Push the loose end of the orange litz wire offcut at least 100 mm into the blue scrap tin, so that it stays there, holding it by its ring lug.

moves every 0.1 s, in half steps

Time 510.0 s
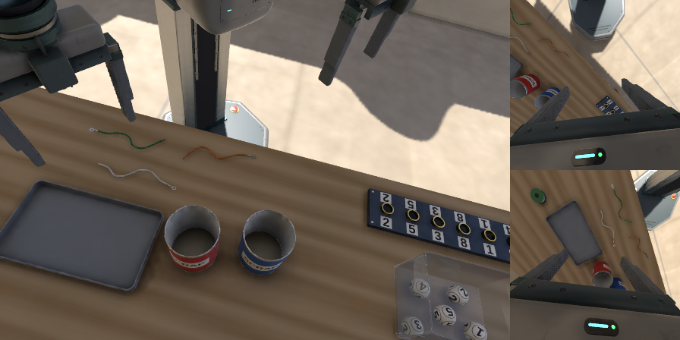C558 R451599319500600500575500566128e384531372 L559592366500600500575500566128e611539432

R500498504500500500484 L500498504
R510502508500498500500
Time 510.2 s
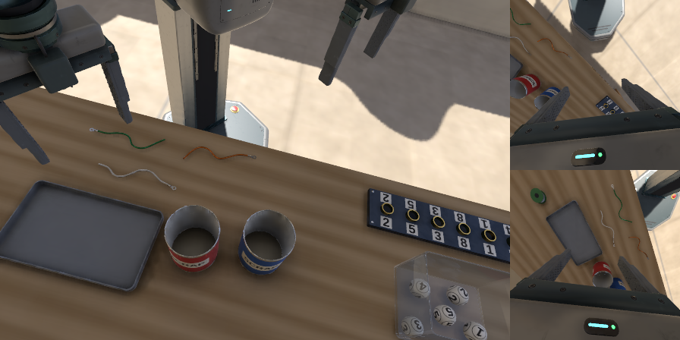C558 R451599319500600500575500566116e384531372 L559592366500600500575500566128e611539432

R523510517500494500479
R547520530500488500500
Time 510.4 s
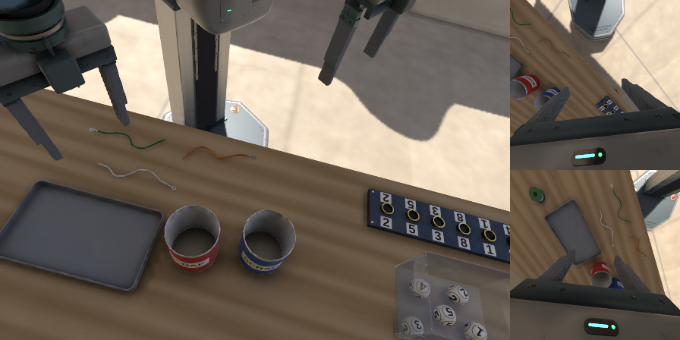C558 R453600321500600500574500568095e384531371 L559592366500600500575500566128e611539432

R567532542500482500484
R584540553500478500500
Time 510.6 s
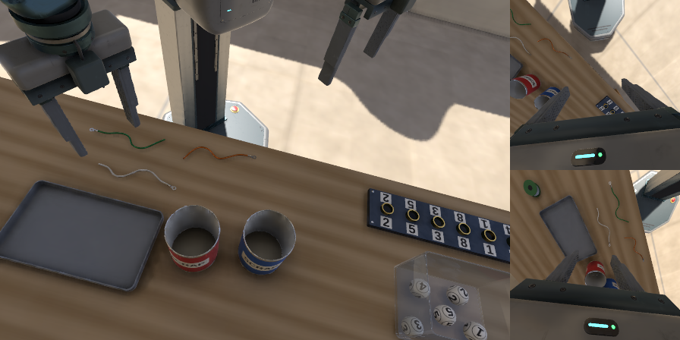C558 R459603324500600500570500571079e386531369 L559592366500600500575500566128e611539432

R596546559500474500484
R604550564500472498500
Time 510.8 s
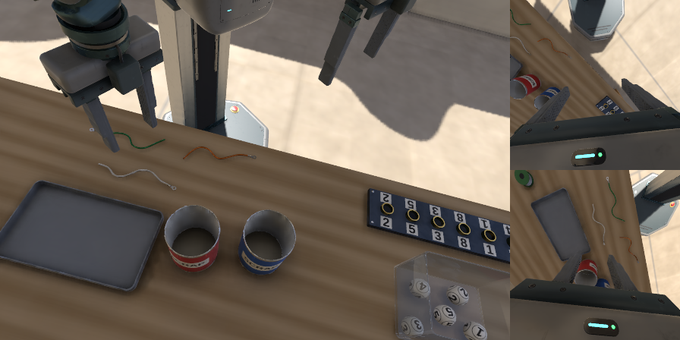C558 R467607328499600500565501576063e390529366 L559592366500600500575500566128e611539432

R606552566500472498483
R608554566500472498500
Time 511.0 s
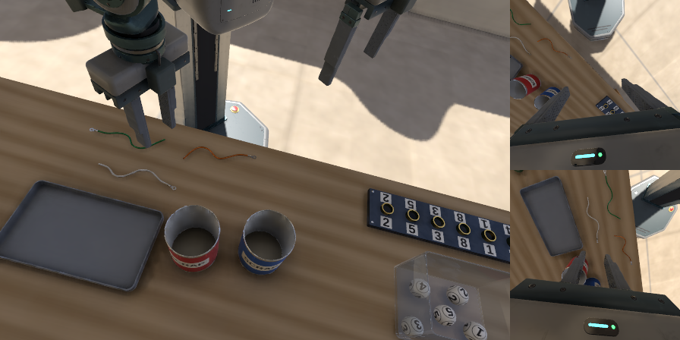C558 R476612333499600500558501581046e396527362 L559592366500600500575500566128e611539432

R606554566500472498484
R608556566500472496500
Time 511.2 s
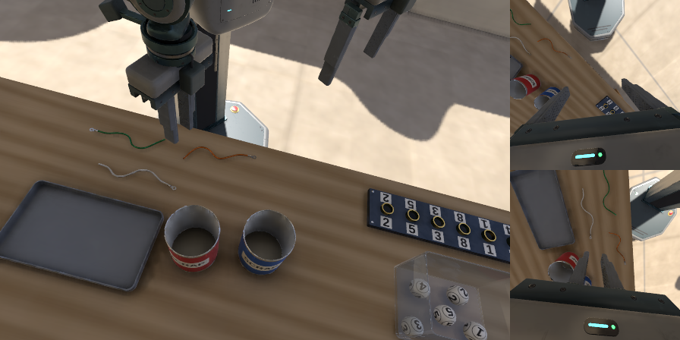C558 R484616338499600499552501585030e404523358 L559592366500600500575500566128e611539432

R606558566500472496500
R606560564502472496500
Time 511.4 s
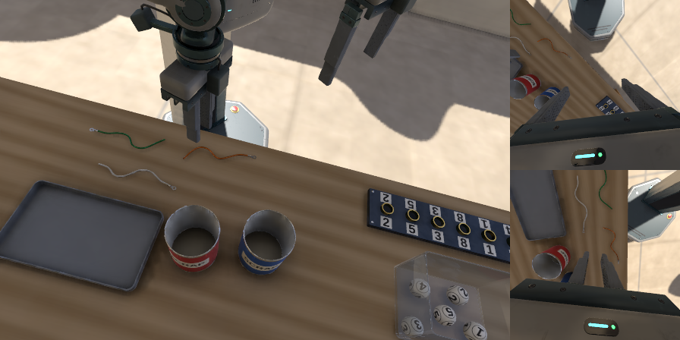C558 R493621343499600499545501589030e414520355 L559592366500600500575500566128e611539432

R604564564502470498500e624502436
R602568562502470498500e621532424
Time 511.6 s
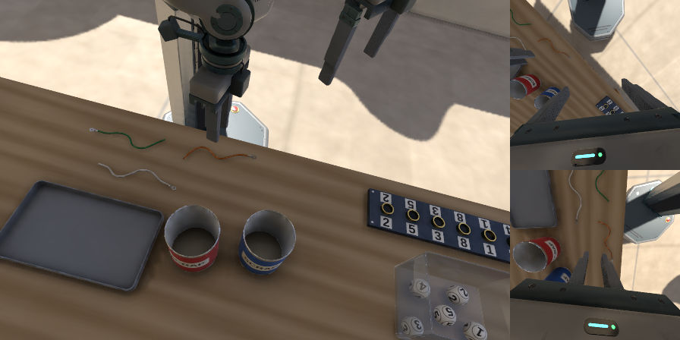C558 R501626348499600500537501593030e425518351 L559592367500600500575500566128e611539432

R598574562500472498500e619554416
R594580557500472496500e617574414
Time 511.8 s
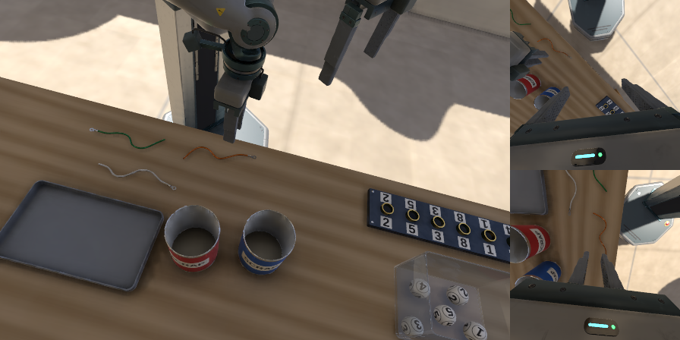C558 R507631352498600500532501595030e435521344 L559592366500600500575500566128e611539432

R588588555500472496500e621576424
R574592547502474496500e616568440
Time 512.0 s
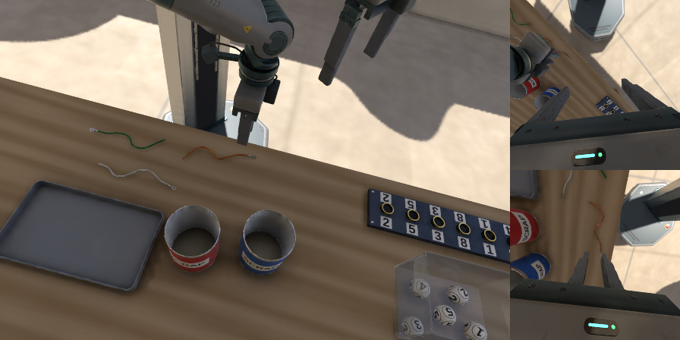C558 R516640357499600499522501597030e445527338 L559592366500600500575500566128e611539432

R557590536502476496500e602558458
R537578525500480498500
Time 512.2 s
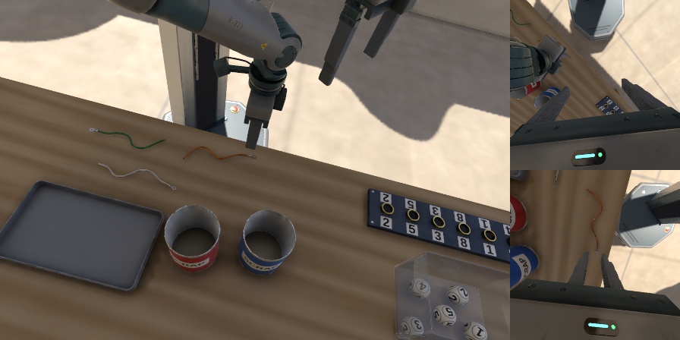C558 R521648359499600500516500599030e454531334 L559592366500600500575500566128e611539432

R521562515500484498500
R510540508
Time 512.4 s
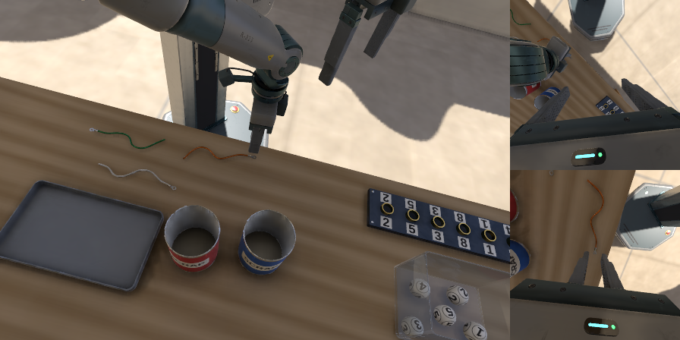C558 R522653360499600500511500599030e460534332 L559592366500600500575500566128e611539432

hold
hold
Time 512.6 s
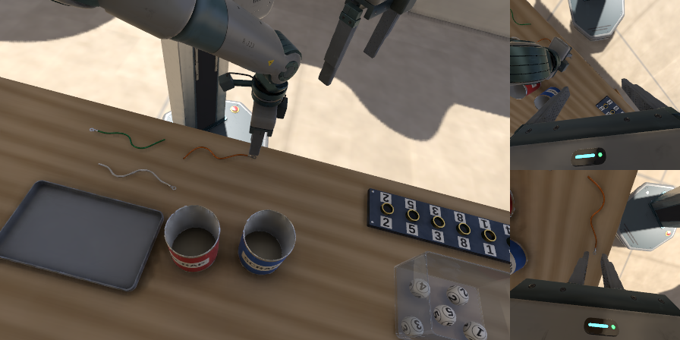C558 R522654361500600500510500599030e461536331 L559592366500600500575500566128e611539432

hold
hold
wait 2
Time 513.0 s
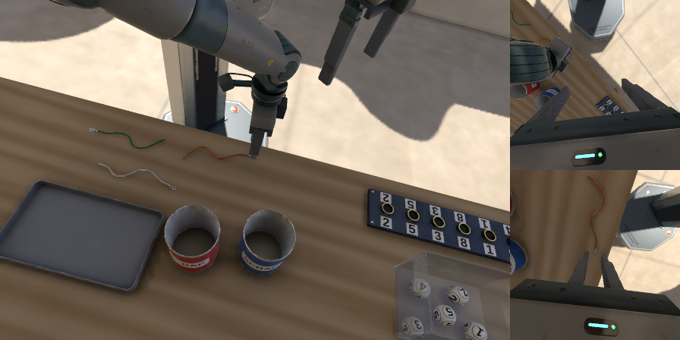C558 R522654361500600500510500599030e461536331 L559592366500600500575500566128e611539432

R500498504
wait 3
R502510504
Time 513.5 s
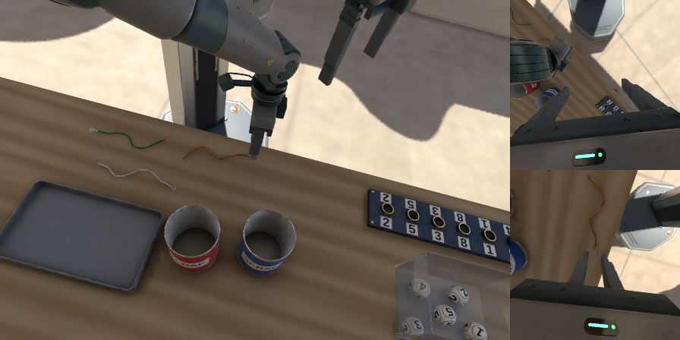C558 R522654361500600500510500599030e462536331 L559592366500600500575500566128e611539432

R502524502
R502538502
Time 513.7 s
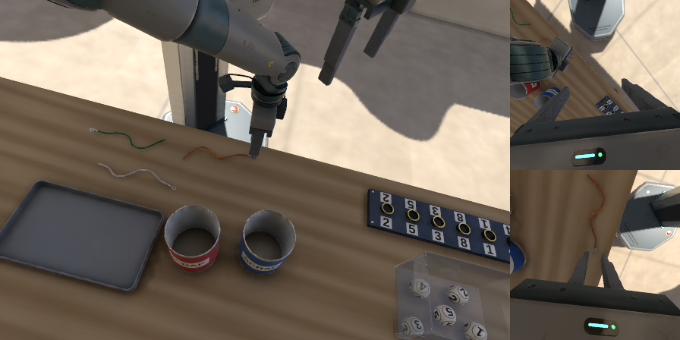C558 R523655361500600500510500599030e463537331 L559592366500600500575500566128e611539432

R500544502
R500542502
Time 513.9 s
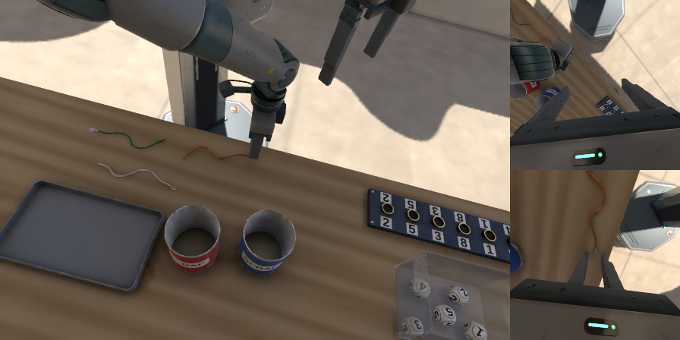C558 R523660361500600500510500599030e465539330 L559592366500600500575500566128e611539432

R500534502
R500522502
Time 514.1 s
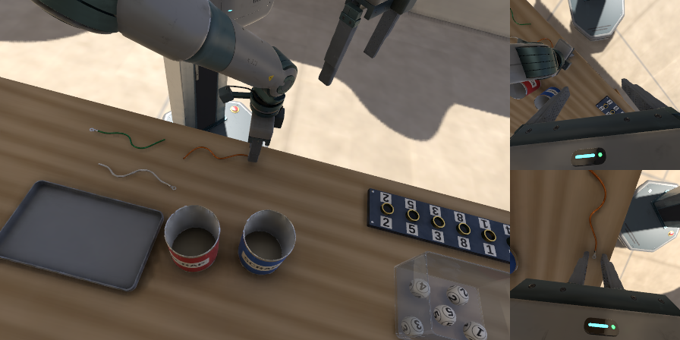C558 R523662361500600500510500599030e466541329 L559592366500600500575500566128e611539432

R500514502
hold
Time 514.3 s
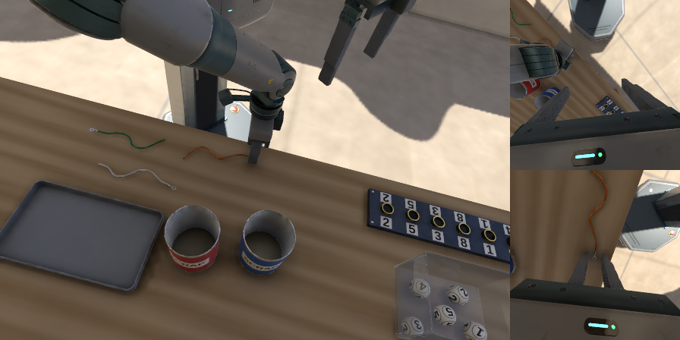C558 R523664361500600500510500599030e467542329 L559592366500600500575500566128e611539432

hold
hold
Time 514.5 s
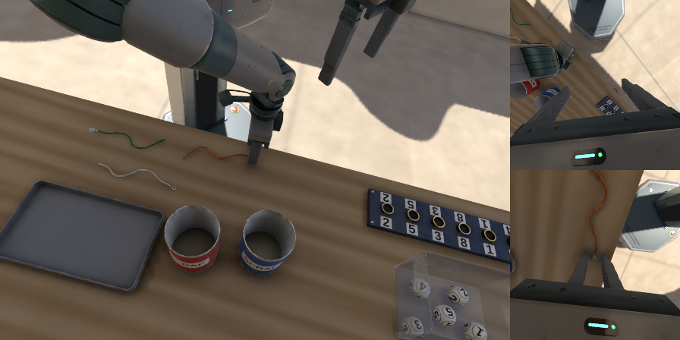C558 R523665361500600500510500599030e467542329 L559592366500600500575500566128e611539432

R500498502500500498470
hold
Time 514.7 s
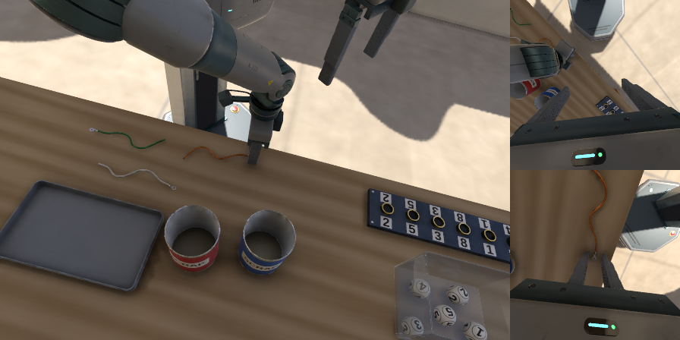C558 R523665361500600500510500599030e467542328 L559592366500600500575500566128e611539432

hold
hold
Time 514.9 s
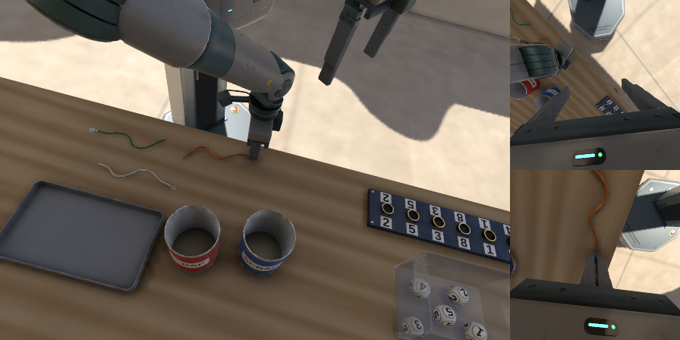C558 R523665361501600500510500599004e466542328 L559592366500600500575500566128e611539432

hold
hold
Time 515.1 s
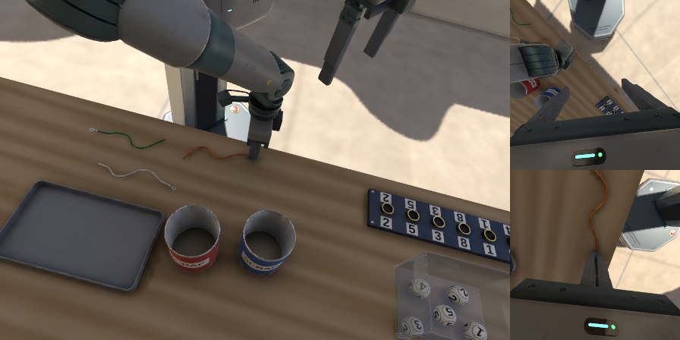C558 R523665361501600500510500599004e466542328 L559592367500600500575500566128e611539432

R500484506500500498500
R500466508500500492500e462492501
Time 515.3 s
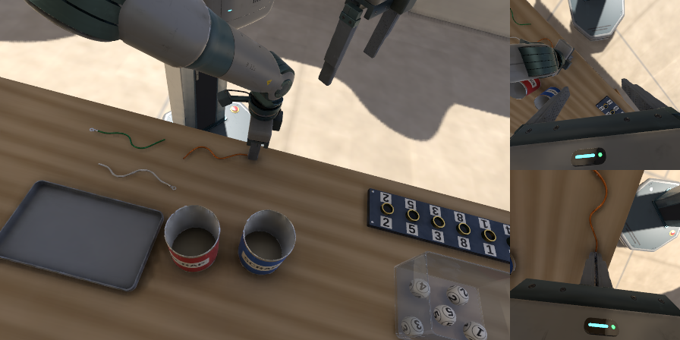C558 R523664361501600500510500599004e466542329 L559592366500600500575500566128e611539432

R502434506501500484500
R502408500503500476500
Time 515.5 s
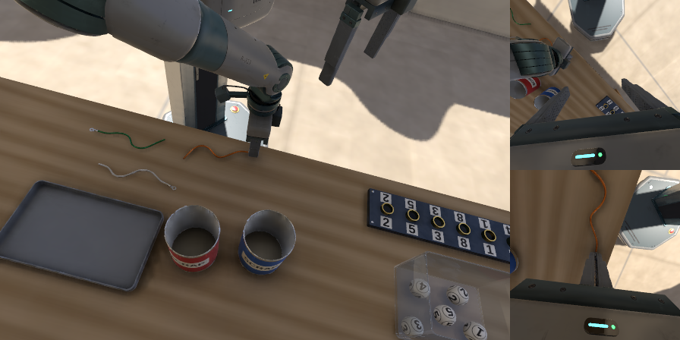C558 R523660361504600500510499599004e461540329 L559592366500600500575500566128e611539432

R508384488505500470500
R515372477505500466500e349488525
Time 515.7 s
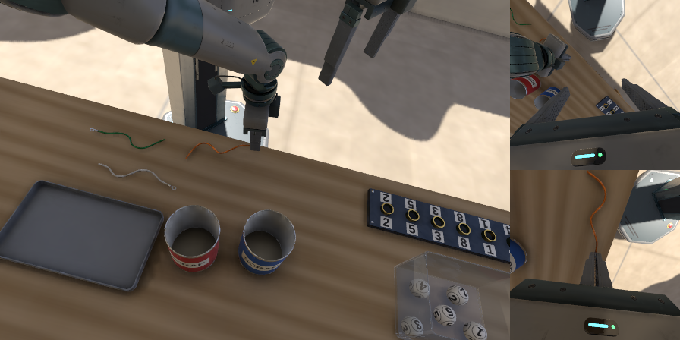C558 R523652360512599501510497599004e450537331 L559592366500600500575500566128e611539432

R521368461505500466500e351506525
R524370449505500464500
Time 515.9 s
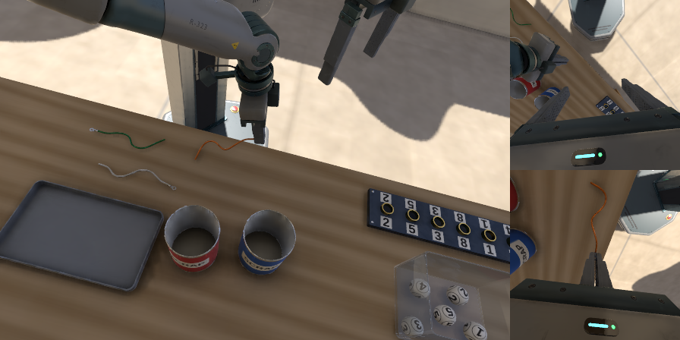C558 R524644358520598503510495599004e437537333 L558592367500600500575500566128e611539432

R528374437505500464500
R530380431505500464500
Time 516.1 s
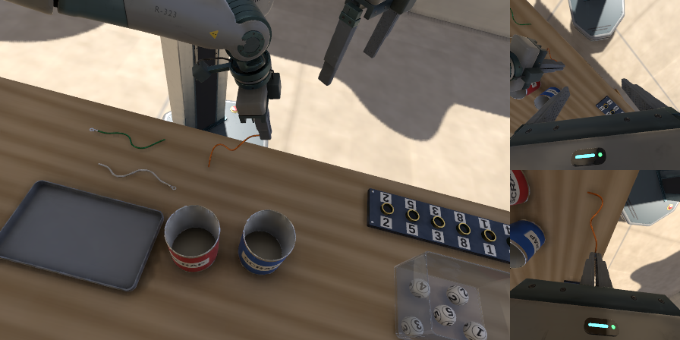C558 R527631352532595505509492599004e426539335 L559592366500600500575500566128e611539432

R533384423503500464500
R535390417503500464500
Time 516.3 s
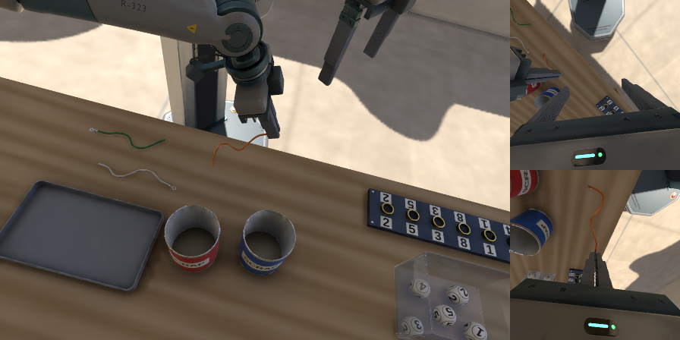C558 R529621346541591506508490599004e419542336 L559592366500600500575500566128e611539432

R537394409503502462500
R537400403505502462500
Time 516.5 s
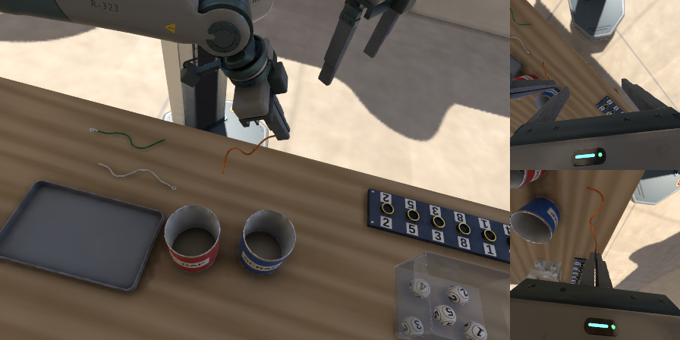C558 R532613339550586507507488599004e414546337 L559592366500600500575500566128e611539432

R540406397505502462500
R540414393503500462500
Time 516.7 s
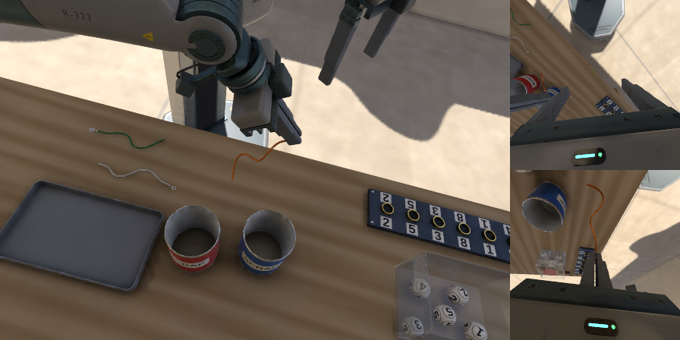C558 R535605330559580509506485599004e412549337 L559592366500600500575500566128e611539432

R542422389503500462500e503542482
R542430385503502462500
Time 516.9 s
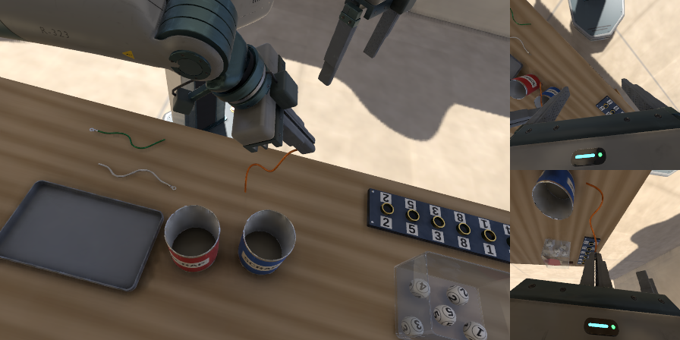C558 R539598321567574510504483599004e411552336 L559592366500600500575500566128e611539432

R538444393503502466500
R533456405503502470500
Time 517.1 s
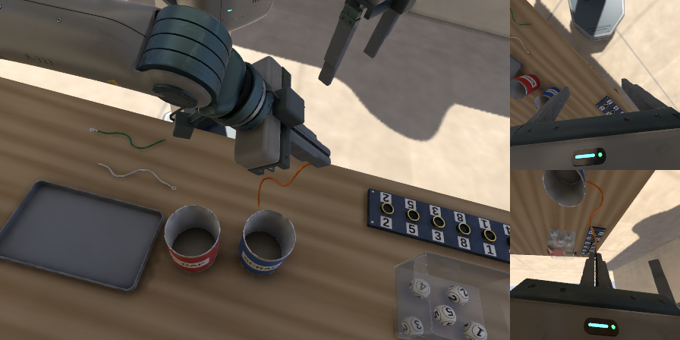C558 R542593312574567511502482598004e413555334 L559592366500600500575500566128e611539432

R525470429501502478500
R518480451501502484500
